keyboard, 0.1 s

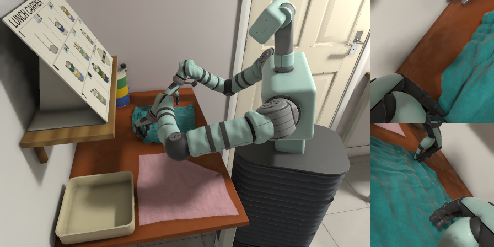R -68 707 1118, -2 100 -1, -86 -2 -51, 65, tips 13 0 104, 18 78 105, 3 78 105. L -181 738 907, -2 100 0, 100 2 1, 0, tips 12 -31 106, 18 -41 105, 3 -39 106. Base. Camera 753, 1 59 80, 100 -1 0

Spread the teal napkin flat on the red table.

L> d1 r4
